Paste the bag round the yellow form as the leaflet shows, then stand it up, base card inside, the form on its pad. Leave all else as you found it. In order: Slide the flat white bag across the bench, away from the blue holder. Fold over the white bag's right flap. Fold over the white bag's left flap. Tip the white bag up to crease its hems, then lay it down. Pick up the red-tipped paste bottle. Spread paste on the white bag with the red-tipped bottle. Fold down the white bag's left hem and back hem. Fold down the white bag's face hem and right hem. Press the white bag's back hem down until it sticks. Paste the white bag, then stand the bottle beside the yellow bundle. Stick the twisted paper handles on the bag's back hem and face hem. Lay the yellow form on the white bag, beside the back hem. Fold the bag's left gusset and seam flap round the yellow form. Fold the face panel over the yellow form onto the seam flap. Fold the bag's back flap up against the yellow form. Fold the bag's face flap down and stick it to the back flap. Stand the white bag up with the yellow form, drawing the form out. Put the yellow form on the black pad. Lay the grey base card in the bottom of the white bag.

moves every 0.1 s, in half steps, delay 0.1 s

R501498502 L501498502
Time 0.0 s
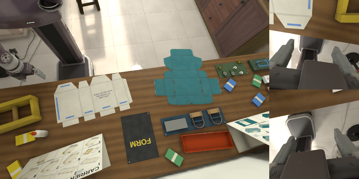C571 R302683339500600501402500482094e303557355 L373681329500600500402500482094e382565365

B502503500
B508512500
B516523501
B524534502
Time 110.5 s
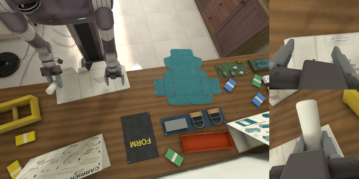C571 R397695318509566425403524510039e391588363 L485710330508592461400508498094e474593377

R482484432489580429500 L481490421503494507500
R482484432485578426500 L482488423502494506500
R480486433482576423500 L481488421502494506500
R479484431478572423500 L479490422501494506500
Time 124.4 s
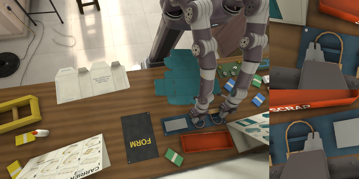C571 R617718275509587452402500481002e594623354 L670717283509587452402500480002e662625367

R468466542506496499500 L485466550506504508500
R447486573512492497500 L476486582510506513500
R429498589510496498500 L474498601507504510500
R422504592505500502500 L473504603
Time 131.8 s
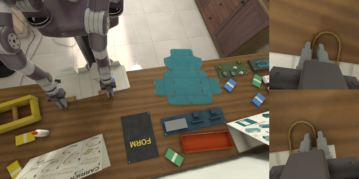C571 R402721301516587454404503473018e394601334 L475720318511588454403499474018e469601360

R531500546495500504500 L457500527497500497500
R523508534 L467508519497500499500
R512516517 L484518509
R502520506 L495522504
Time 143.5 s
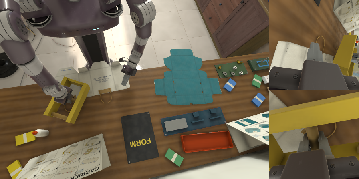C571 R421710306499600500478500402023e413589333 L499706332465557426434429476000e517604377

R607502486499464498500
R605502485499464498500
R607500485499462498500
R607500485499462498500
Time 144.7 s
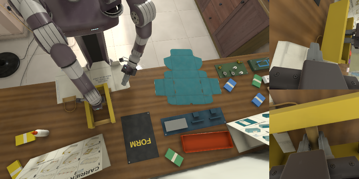C571 R460712299499600500526500403023e433602337 L499706332465557426434429476000e517604377

R496494500
hold
hold
hold
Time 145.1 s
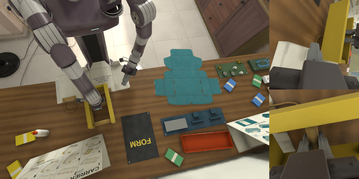C571 R460712299499600500526500403023e433602337 L499706332465557426434429476000e517604377

B499500500
B492502500
B479507500
R499492507 B464512501
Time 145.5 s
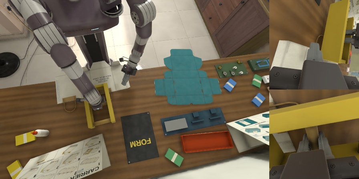C571 R460713302499600500526501403023e433602341 L499707335465558426434429476000e518604382

B454516501
B448518501
B448518501
B454515501
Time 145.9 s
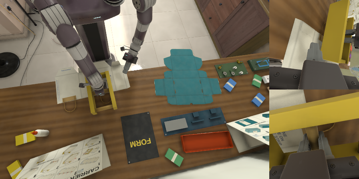C571 R462712327499600499526500404023e435602364 L501706360465557425434429476000e519604405

B464512501
B477508501
B491503500
hold
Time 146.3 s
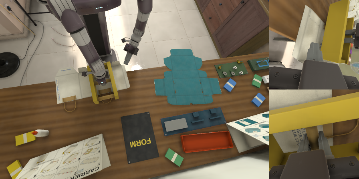C571 R463712339499600499526499404023e436602375 L502706372465557425434429476000e520604416

hold
hold
hold
hold
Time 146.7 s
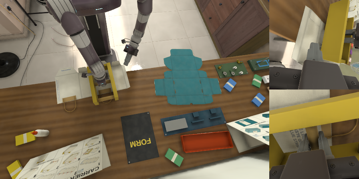C571 R463712337499600500526500404023e436602375 L502706370465557426434429476000e520604416

hold
hold
R498496501
R496492506499500498500 L493498505
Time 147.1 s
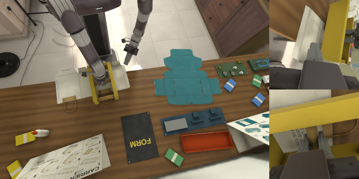C571 R463712338499600500526500404023e436602375 L502706370465557426434429476000e520604416

R496490511498502496500 L491496510
L493496509
R497492503
hold
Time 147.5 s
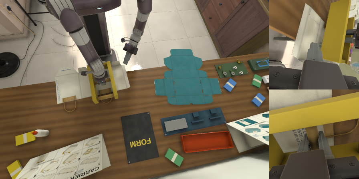C571 R462711339501600499526499403023e435600376 L501706372465557426434429476000e520604416

hold
hold
hold
hold
R497496503 L496496502
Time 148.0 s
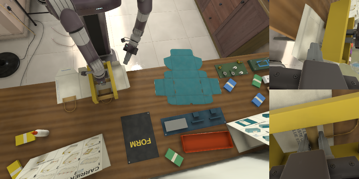C571 R462711339501600499526499403023e435600376 L501706372465557426434429476000e520604416

hold
R499494503
hold
hold
R493512509 L500520526492498527500
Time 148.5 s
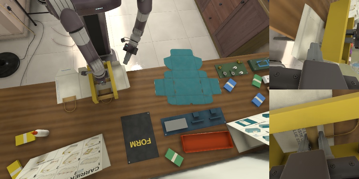C571 R463711339500600499526499403023e436600376 L501706371465557426434429476000e520604416

R487526516 L502540551487496556500
R490528517 L507548562484496568500
R495520513 L507548562483498566500
R495516509 L502548551486498554500
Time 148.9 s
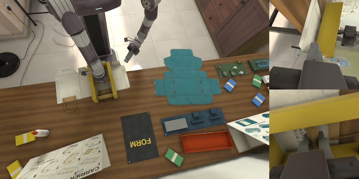C571 R461718342501600499526499403023e436604376 L503716383447528420473405485000e535631429

R494512507502498499500 L496550537491498539500
L492554517496498521500
L490554502
L492534497500500500500
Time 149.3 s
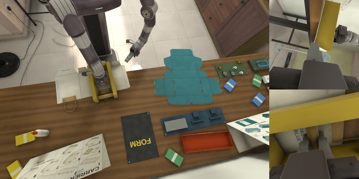C571 R460720343501600500526500404023e436606375 L502728388444514419492401489000e533651436

hold
R498496501
L499498503
R498496501
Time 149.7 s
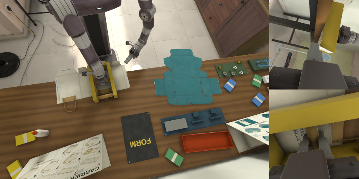C571 R460720343500600500526500404023e436606375 L502729388444514419492401489000e532653436

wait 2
R500498500 L499498498
hold
L498498501
hold
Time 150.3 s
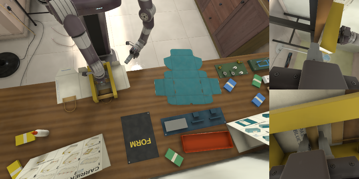C571 R461720342500600500526500404023e436606375 L502729387444514419492401489000e532653436

hold
L485498485
L473498468
L468496461502500499500
L472490464
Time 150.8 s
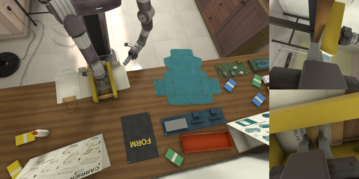C571 R461720342500600500526500404023e436606375 L498729381443514419492401488000e529652430

L476472474
L482454484502500499500
L482450484508508494500
L478454479513516490500
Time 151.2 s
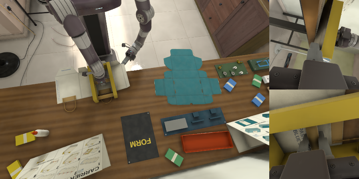C571 R461720342500600500526500404023e436606375 L493721376442518420490402485000e528642422

L477460471517520484500
L478466464519520483500
L477472462517518484500
L478476459515518485500
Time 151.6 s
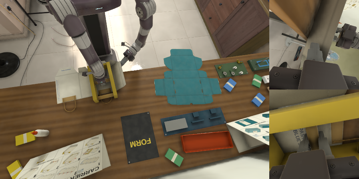C571 R461720342500600500526500404023e436606375 L489714369435535432475406475000e524625411

L479478457515516485500
L479480457513516486500
L478482455509516490500
L479484457506514493500
